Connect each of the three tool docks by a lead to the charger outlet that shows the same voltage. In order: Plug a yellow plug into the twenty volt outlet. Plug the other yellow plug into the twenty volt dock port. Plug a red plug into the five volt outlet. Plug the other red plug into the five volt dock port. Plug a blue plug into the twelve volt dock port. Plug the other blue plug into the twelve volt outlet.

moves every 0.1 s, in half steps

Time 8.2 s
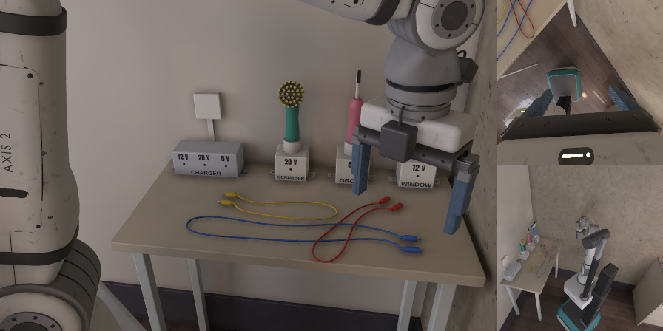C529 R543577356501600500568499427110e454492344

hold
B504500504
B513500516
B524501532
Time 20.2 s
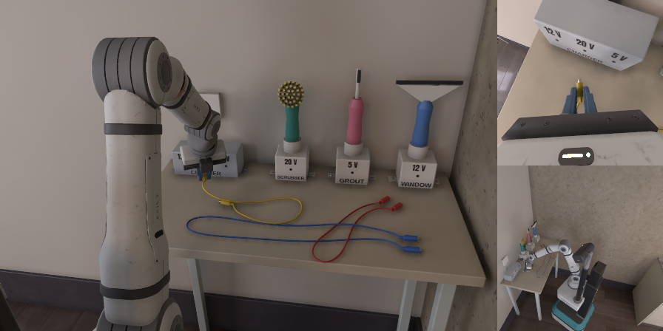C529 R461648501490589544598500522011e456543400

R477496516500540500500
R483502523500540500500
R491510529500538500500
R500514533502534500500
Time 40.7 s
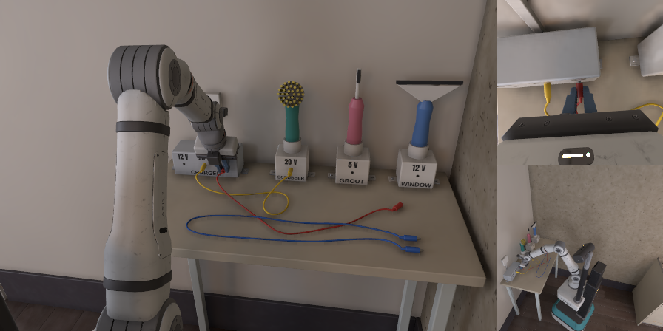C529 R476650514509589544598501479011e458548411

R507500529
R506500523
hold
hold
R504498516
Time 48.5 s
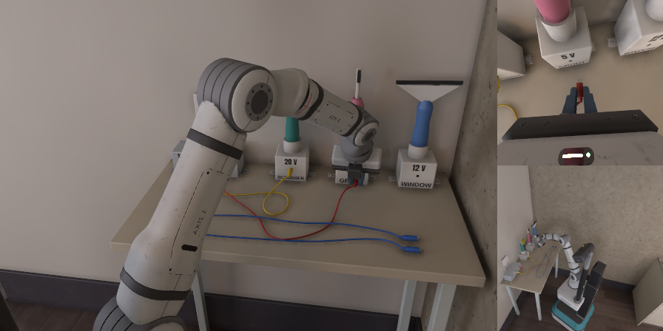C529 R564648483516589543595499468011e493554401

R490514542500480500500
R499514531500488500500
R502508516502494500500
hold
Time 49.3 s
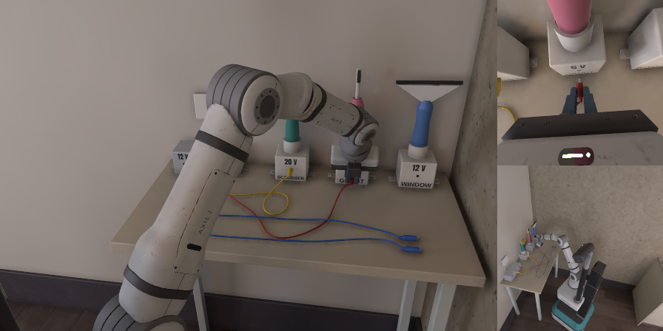C529 R563650490511589545598499478011e496558406

R506500517
R505500521
R503498520
R505498519
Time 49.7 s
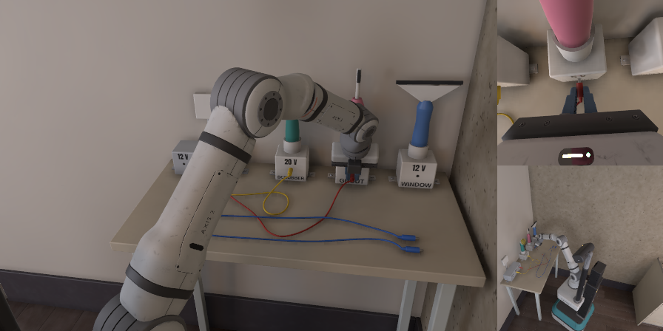C529 R564650494511589545598499478011e497560408

R505498521
R506498525
R507498529
R506498525
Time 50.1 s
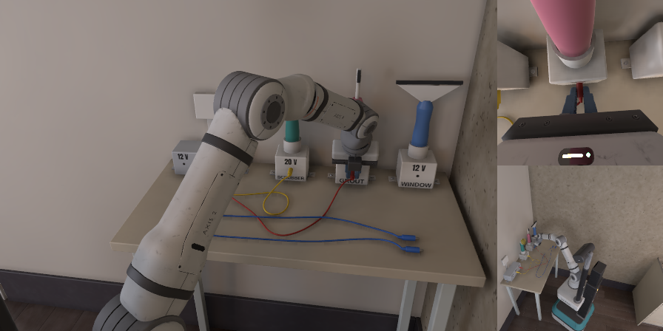C529 R564650496510590543598499478012e498562410

R505498521
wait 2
R504498516
R502498510
R501498504
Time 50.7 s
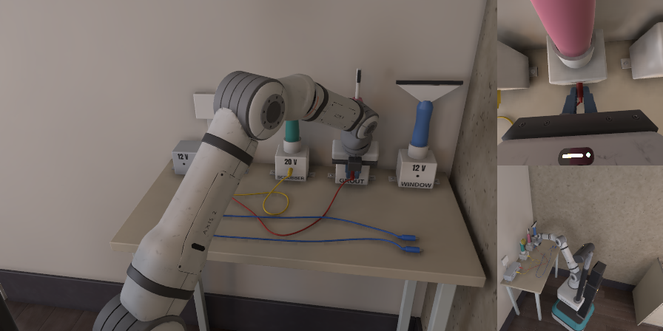C529 R564650496510590543598499478011e498562410

R500498498
R499498496
hold
hold
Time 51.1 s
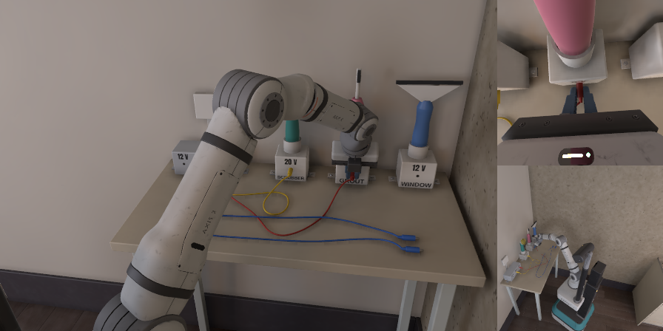C529 R564651496511589545598499478011e497561409

R500498498500500500516
R500498500
hold
hold
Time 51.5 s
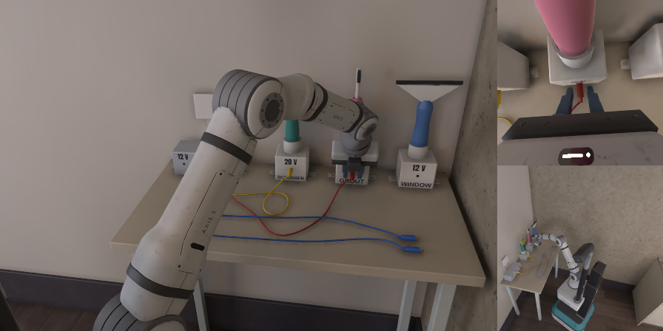C529 R564650496511589545598499478027e497561409

R500500500
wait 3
R499492494500504500500
R497486488500512500500
R495474481500520500500
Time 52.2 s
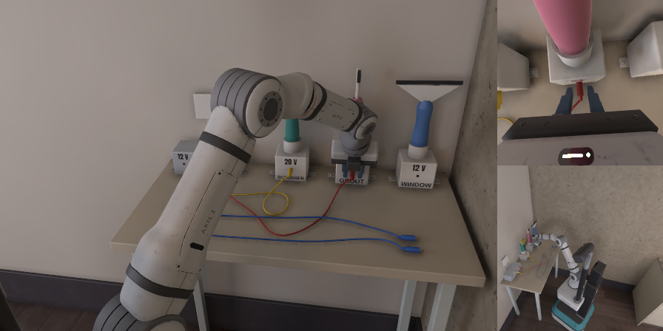C529 R564649495513589544597499475027e496560408

R496468476500526500500
R500474467500532500500
R507482461500536500500
R512492458500538500500
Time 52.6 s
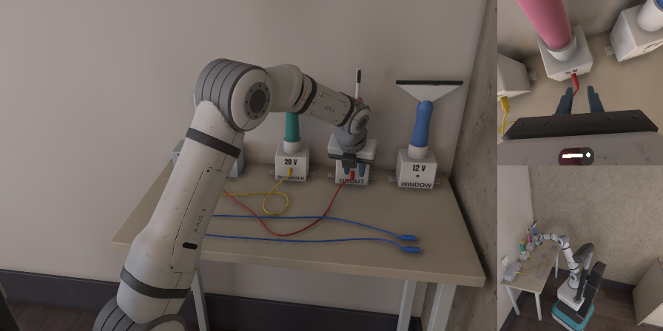C529 R564644488522589541589499454027e491554404

R516498455500538500500
R518502454500538500500
R520502454500538500500
R518502454500538500500
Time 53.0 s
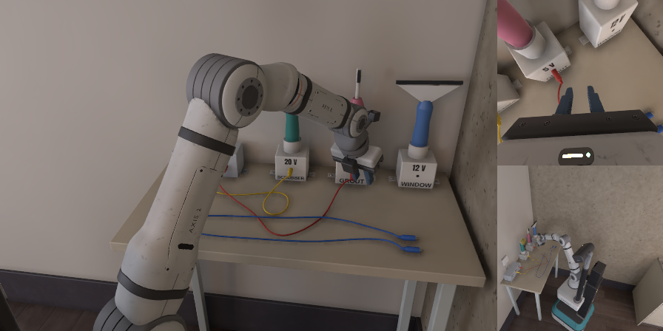C529 R568644479532588534572500431027e489552400

R517504453500538500500
R517504453500538500500
R518502454500538500500
R516500455500538500500
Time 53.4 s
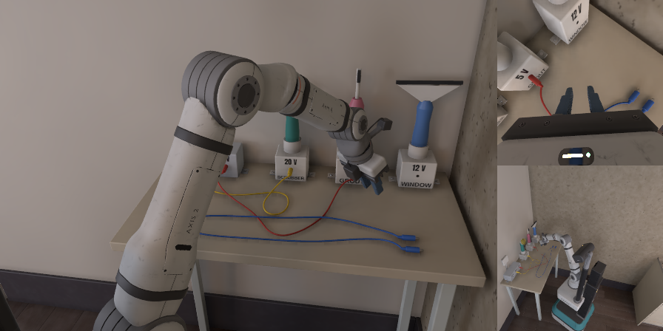C529 R572645469540588524551501414027e488550398

R515502453498538500500
R517504453498538500500
R518504454500538500500
R518502454500538500500
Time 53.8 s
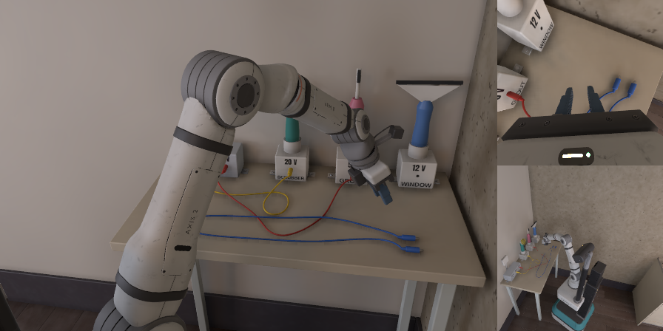C529 R575645459545589512525501403027e488550397

R517502453500538500500
R519508450500538500500
R522514445500538500500
R523518443500534500500
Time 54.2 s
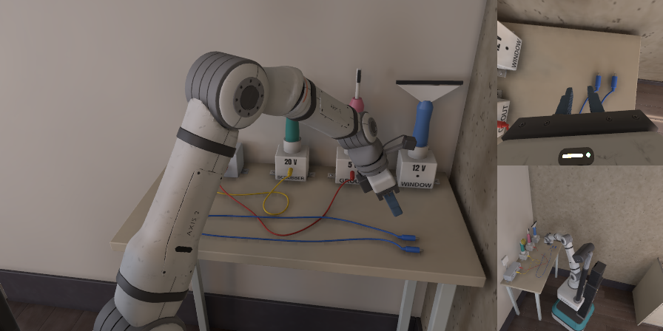C529 R579647449546589500497501400027e490550396

R519520444500530500500
R516516455500524500500
R511512469500516498500
R506506484
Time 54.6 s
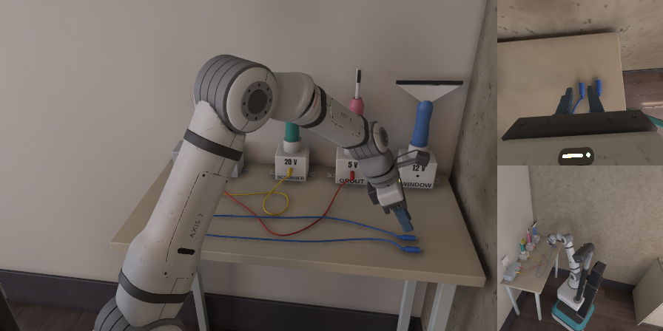C529 R583651439545589492479501402027e493551395

R501502494500502500500
hold
hold
R500508502
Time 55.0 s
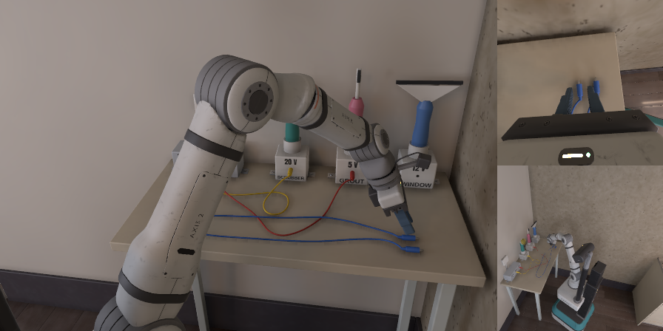C529 R583651438545589491479501402027e493551395

R499520504
R499528504
R500530502500502500500
R500526500
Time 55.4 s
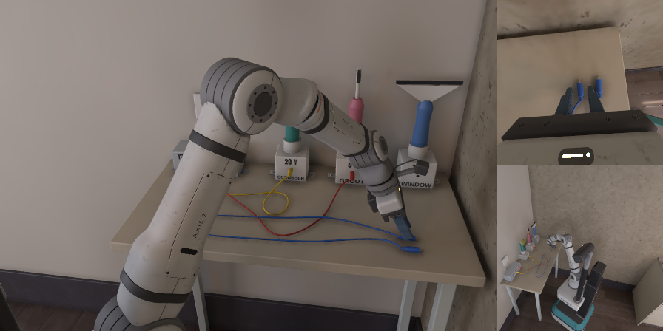C529 R583656439545589491478501402027e495553397

R500520500
R500510500
hold
hold
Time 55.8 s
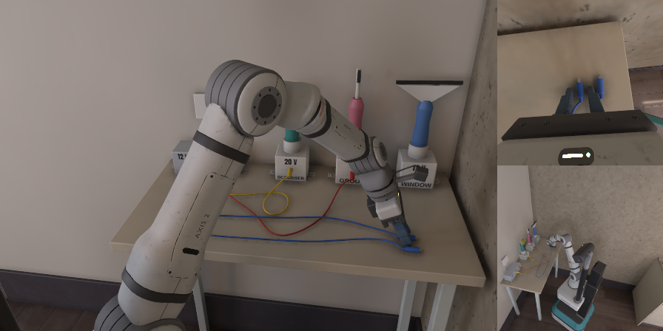C529 R583659439545589491478501403027e496554398

R500498500500500500472
hold
hold
hold
hold
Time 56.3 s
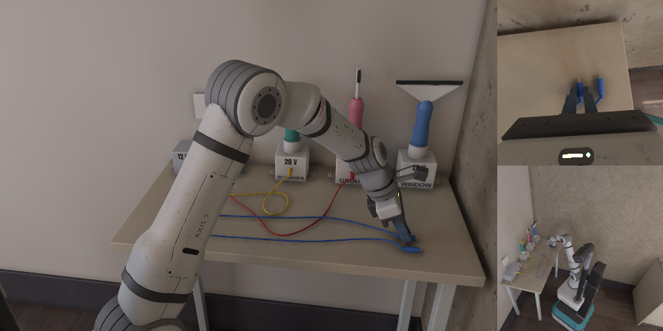C529 R583659439545589491478501403012e496554398

hold
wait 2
R500494500500494500500
R500486500500488500500
R500476500500480500500
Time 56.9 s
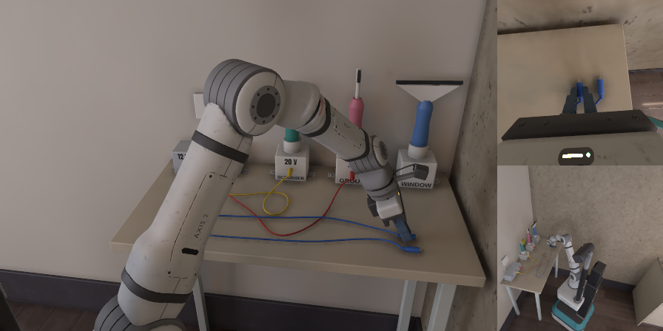C529 R583658439545589492481501402011e495553397

R500472502500472500500
R507474511500466500500
R511478520500464500500
R518486531500464500500
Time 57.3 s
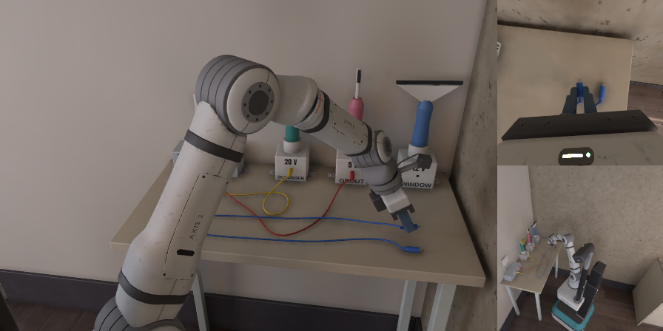C529 R585652441546589503505501400011e494551393

R521490536500462500500
R522492538500462500500
R522494538500462500500
R522492538500462500500
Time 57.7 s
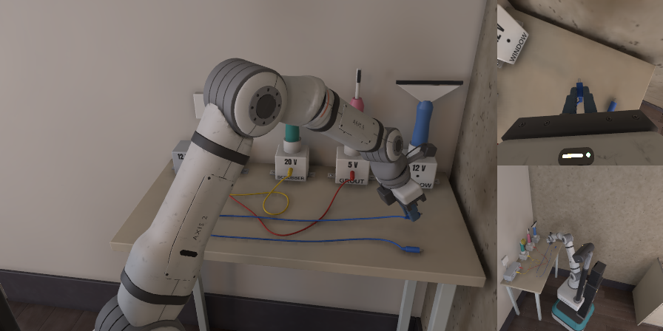C529 R589650449544589515532500405011e497553394

R522492538500462500500
R522494538500462500500
R522492538500462500500
R522494538500462500500
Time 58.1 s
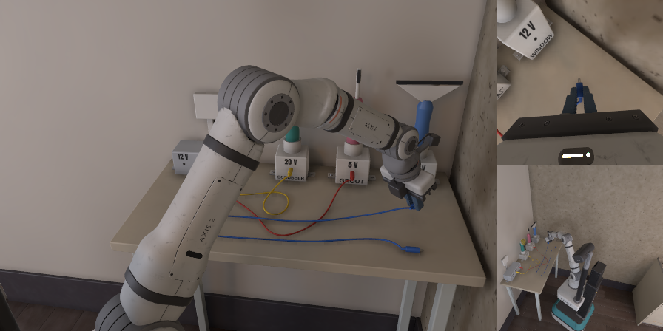C529 R594649457538589526556500417011e502556396

R522492540501462498500
R522492538502462500500
R522492538500460500500
R522492538500460500500
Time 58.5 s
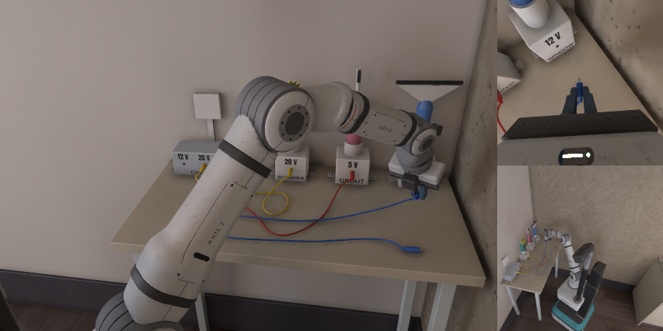C529 R598647465529589536577500437011e508562398

R520494538500462498500
R520498538501464498500
R518504539502464500500
R514512540500464500500
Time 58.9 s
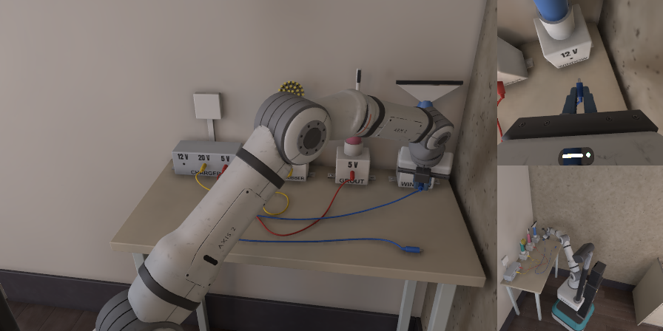C529 R602647473521588542590499457011e515570402

R509514537500468500500
R507512529500478500500
R504510517500486500500
R502504510500492500500
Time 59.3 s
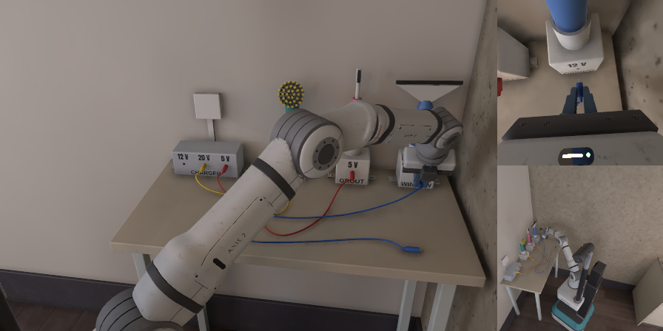C529 R604650480511589545597499477011e520579405

hold
R500498500
hold
hold
R502500510
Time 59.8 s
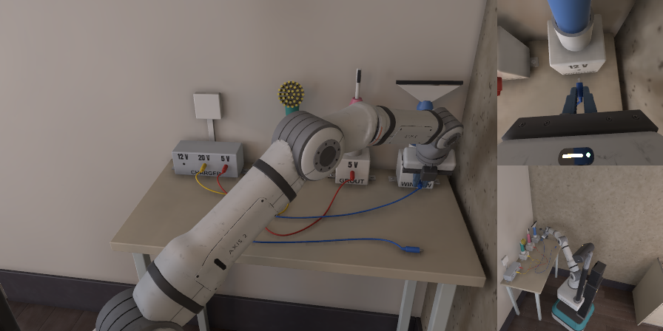C529 R604650480511589545598499478011e520579406

R504500517
R505500521
R507500519
R505498519
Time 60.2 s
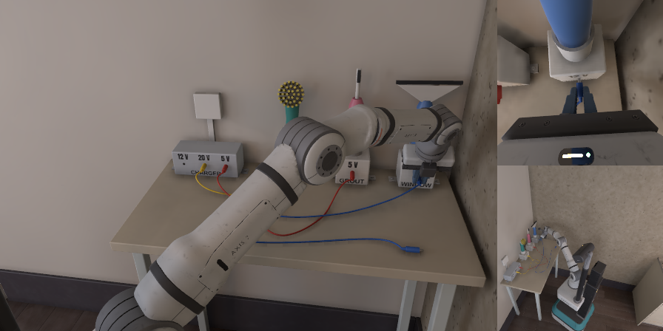C529 R605650485511589545598499478011e522583408

R505500519
R504498524
R505498528
hold
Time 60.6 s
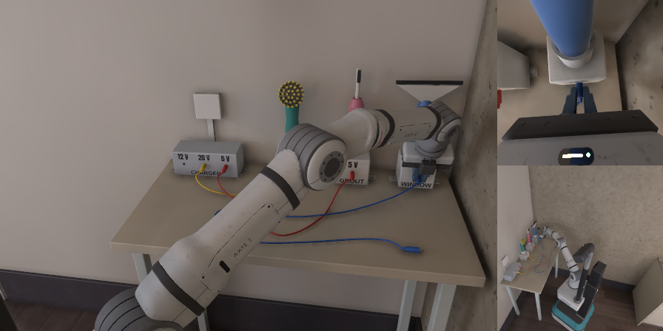C529 R606650487510590543598500478011e523587410

R503498520
hold
hold
R501498514
R500498508
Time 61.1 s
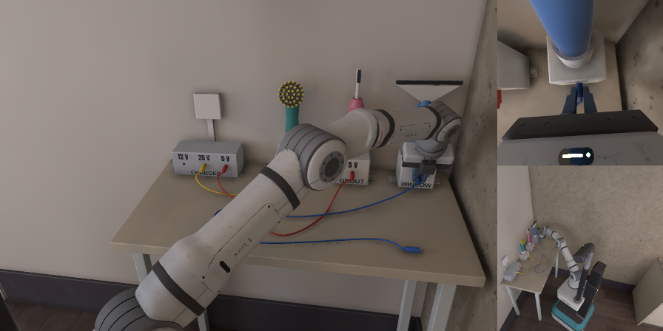C529 R606650487510590543598500478011e523587410

R499498502
R499498496
hold
hold
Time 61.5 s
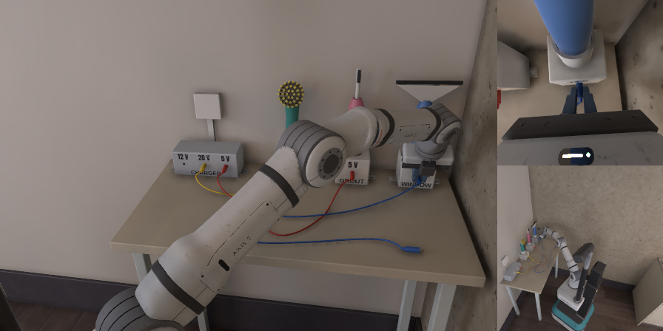C529 R606650487511589545598499478011e522585409

R500496498500500500517
R500496500
hold
hold
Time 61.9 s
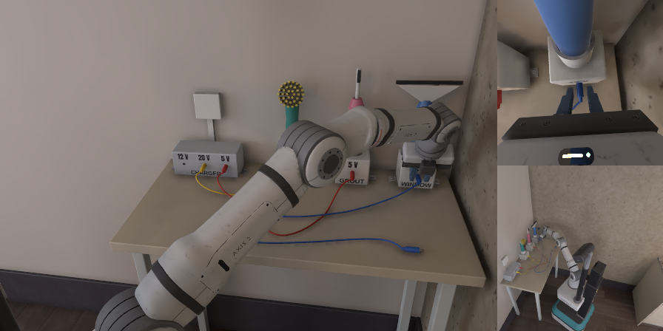C529 R606650487511589545598499478028e522585410

hold
hold
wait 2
R499494496500506500500
R497486488500512500500
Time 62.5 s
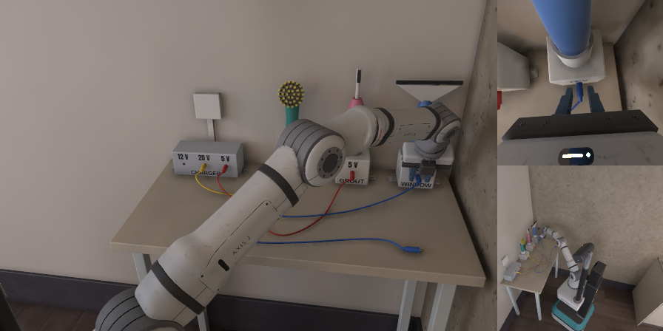C529 R606649486512589545597499475028e522585409

R495474481500520500500
R493466473500528500500
R489472466500534500500
R486482460500536500500
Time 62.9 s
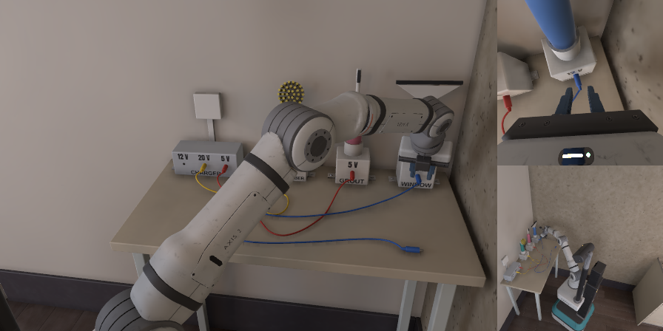C529 R604644480521588542590499455028e517575406

R483492457500538500500
R481498455500538500500
R478502454498538500500
R480504453498538500500
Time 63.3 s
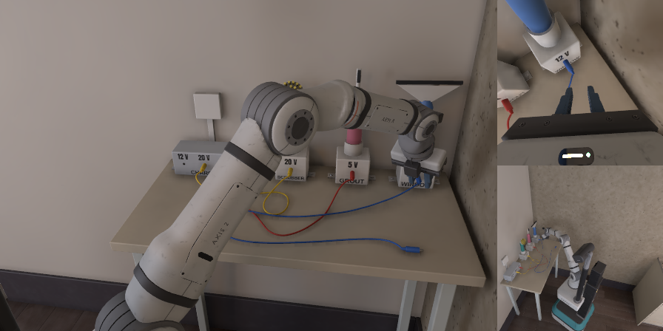C529 R600644470532589534574500432028e509565401

R480504453500538500500
R480502453500538500500
R480502453498538500500
R480502453498538500500
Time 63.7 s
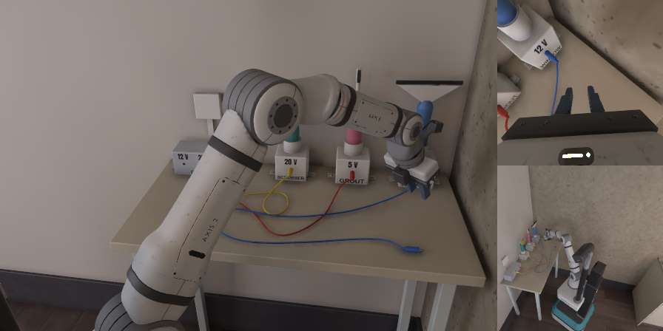C529 R596644461540589524552500415028e502558398

R480504453500540500500
R478504454500540500500
R479502456500538500500
R481502455500538500500
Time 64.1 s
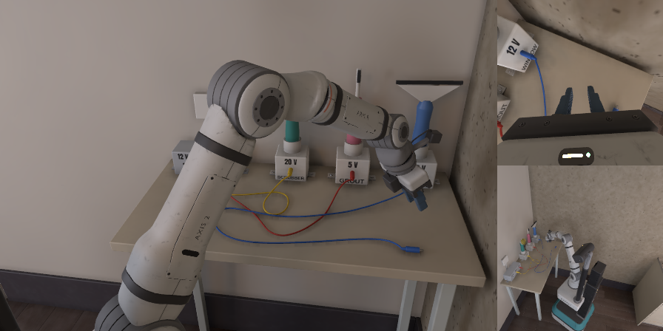C529 R592645451545588513526500404028e497554395

R480502453500538500500
R478506452500540502500
R477508450500540500500
R476512446500538500500
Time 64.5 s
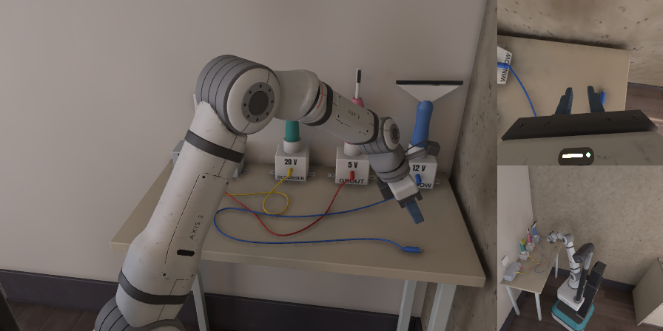C529 R587647441547588500498501400028e494551393

R476516444500536500500
R476520444500532500500
R481520455500524500500
R486512468500516500500
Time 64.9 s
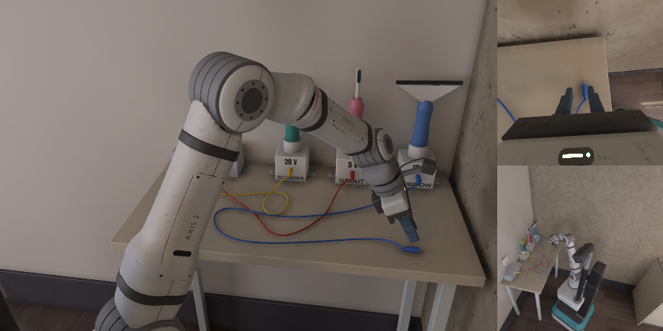C529 R583650430546589491478501403028e492549391

R492504483
hold
hold
hold
R500510500
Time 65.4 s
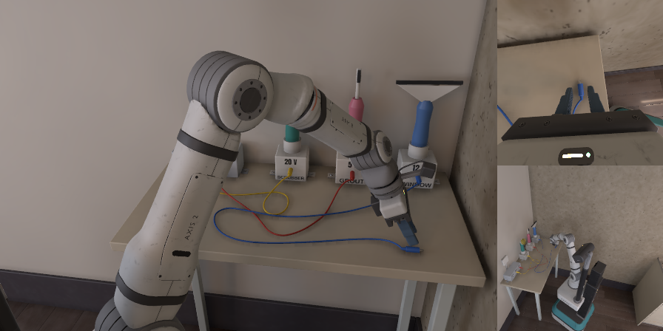C529 R582651429545589490476501403028e491549390

R502520500
R502530500
R500530500
R500528500
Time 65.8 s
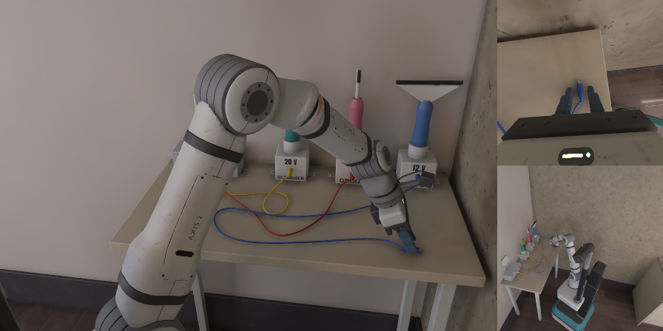C529 R582657429545589490476501403028e493550392

R500520500
R500510500
hold
hold
R500500500500500502472
